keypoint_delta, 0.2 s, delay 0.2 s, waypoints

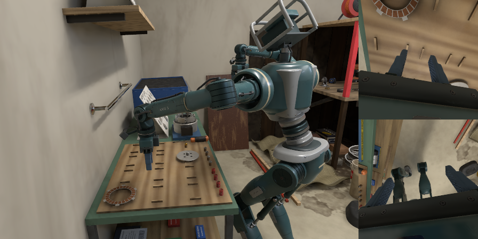R 368 249 1454, 0 100 0, 79 0 62, 110. L -138 437 816, 0 100 0, -5 0 100, 46. Base. Camera 536, -1 30 95, 100 5 0

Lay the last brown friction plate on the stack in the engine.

R500500500 L445525429499501498500500498 B500500500
